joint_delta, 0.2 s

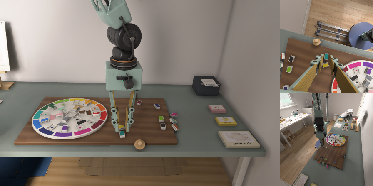R joints 21 31 121 1 29 -68, 623 -221 63, 0 1 -100, -73 69 1, 26. Torso joints 51. Base. Camera 68 -699 566, 72 53 -45, 61 -79 5

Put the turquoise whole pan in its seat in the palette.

R499500502494496507500 B500500500
